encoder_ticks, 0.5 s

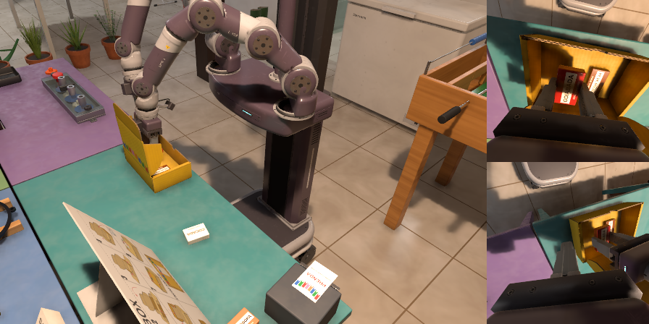R joints 12 30 1 125 43 30 -50, 401 -187 115, 8 33 -94, 0 94 34, 0. L joints -35 44 8 92 -7 31 41, 447 -63 61, 10 1 -100, 0 100 1, 43. Torso joints 641. Base. Camera 813 880 765, -49 -62 -61, -79 61 2
2189,2384,2064,3476,2533,2393,1479,0,1651,2553,2144,3095,1966,2402,2512,43,641,0,0,2048

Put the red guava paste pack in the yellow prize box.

2190,2384,2064,3476,2534,2394,1478,0,1652,2612,2164,3062,1959,2350,2522,40,641,0,0,2048
